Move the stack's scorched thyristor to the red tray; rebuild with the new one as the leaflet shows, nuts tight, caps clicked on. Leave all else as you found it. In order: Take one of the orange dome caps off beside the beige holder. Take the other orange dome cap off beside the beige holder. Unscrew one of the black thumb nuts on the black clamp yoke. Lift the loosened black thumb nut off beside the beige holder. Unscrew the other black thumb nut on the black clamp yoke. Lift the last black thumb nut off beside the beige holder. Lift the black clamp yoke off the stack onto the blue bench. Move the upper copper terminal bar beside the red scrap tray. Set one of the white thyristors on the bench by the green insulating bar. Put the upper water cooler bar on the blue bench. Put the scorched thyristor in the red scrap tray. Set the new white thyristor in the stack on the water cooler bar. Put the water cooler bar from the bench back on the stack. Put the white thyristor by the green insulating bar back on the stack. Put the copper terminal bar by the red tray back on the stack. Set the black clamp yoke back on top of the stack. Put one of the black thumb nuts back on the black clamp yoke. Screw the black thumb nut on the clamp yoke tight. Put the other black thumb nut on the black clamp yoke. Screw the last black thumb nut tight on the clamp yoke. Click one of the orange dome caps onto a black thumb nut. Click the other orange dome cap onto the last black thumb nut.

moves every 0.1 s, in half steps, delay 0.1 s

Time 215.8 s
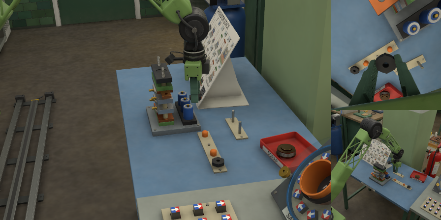C528 R514662576501600500513500599034e428521573

R457432568500490500500
R453434570500490500500
R452436571502490501500
R452440571502490501500
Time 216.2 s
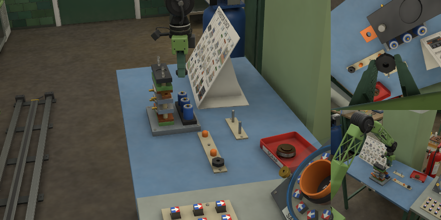C528 R504647591501600500506500600034e415511581

R450444575500490500500
R450446577500490500500
R451454576502490501500
R454462568500492503500
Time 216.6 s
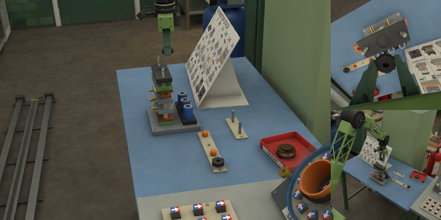C528 R493636607501600500498500600034e402503588

R466480552499494502500
R477496535500496500500
R488504516
R497502505
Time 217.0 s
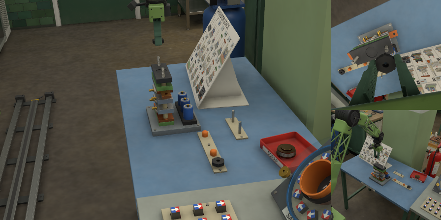C528 R488633615500600500495500600034e398501591

hold
hold
R500520500
R500542500502498501500
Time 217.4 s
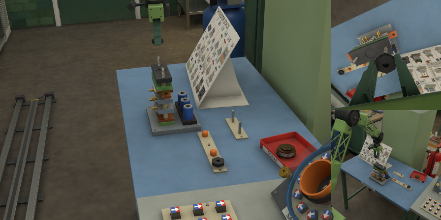C528 R488635616501600500495500600034e399502592

R501552498
R501546498
R498540499
R500540500
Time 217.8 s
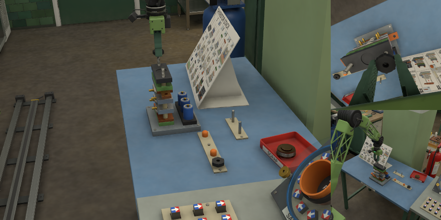C528 R488644615500600501494499600034e403504592

R500532500
R500524500
R500514500
hold
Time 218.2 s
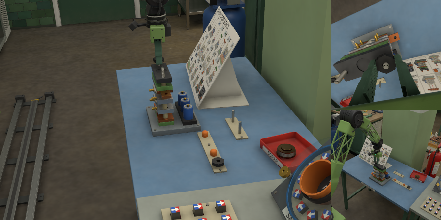C528 R488650616500600500494500600034e407507594

hold
R501502498500508500500
R501502498500520500500
R501502498500546500500
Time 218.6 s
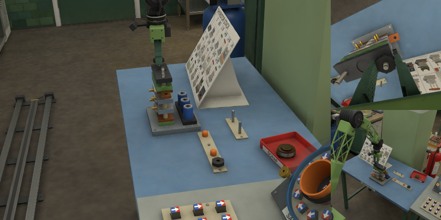C528 R488650616500600501498499600034e407507594

R501502498500570500500
R501502498500580500500
R501502498500582500500
R501502498500582500500
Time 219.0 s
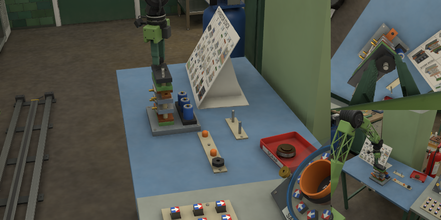C528 R488650616500600501547499588034e407507594

R501502498500582500500
R501502498500584500500
R501502498500584500500
R501502498500582500500
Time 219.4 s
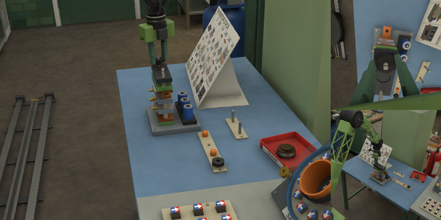C528 R488651616500600500593499538034e407507594

R503502500500582500500
R503502500500584500500
R503502500500584500500
R503502500500582500500
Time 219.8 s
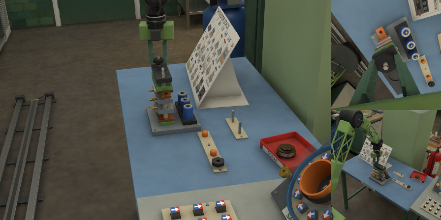C528 R487651615500600500597500477034e407507594

R503502500500582500500
R503502500500584500500
R503502500500584500500
R503502500500582500500
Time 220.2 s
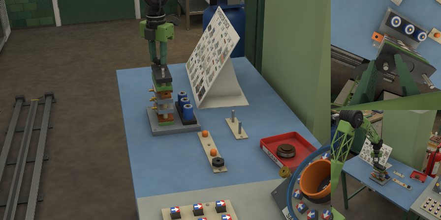C528 R487651616500600500572500431034e407507594

R503502500500582500500
R503502500500584500500
R503502500500584500500
R503502500500582500500
